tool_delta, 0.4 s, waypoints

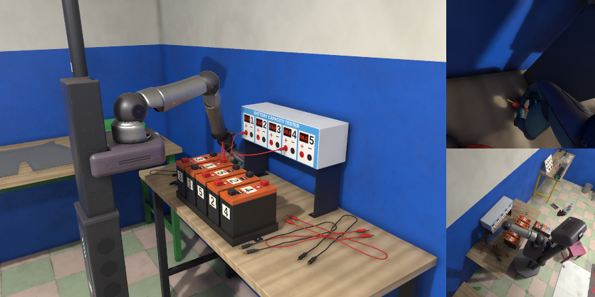R 87 683 1670, 2 100 7, 94 1 -34, 0, tips 18 37 105, 19 56 107, 6 44 64, -10 41 57, -21 41 52. Base. Camera 1502, -1 32 95, 100 2 0

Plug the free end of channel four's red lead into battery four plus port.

R506482415496490499500t504521486i506478484m500501498r499501499l500500500
